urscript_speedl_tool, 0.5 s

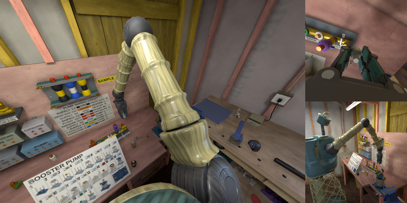R -264 634 679, 1 100 0, 74 -1 68, 27. Base. Head -49 35. Camera 822, 0 58 81, 100 0 0

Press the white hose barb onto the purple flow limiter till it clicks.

speedl(in_tool([-0.034, -0.187, -0.043, 0.00, 0.00, 0.00]), a=5)
rq_move(255)
set_base([0.000, 0.000, 0.000])
set_head([0.00, 0.00])
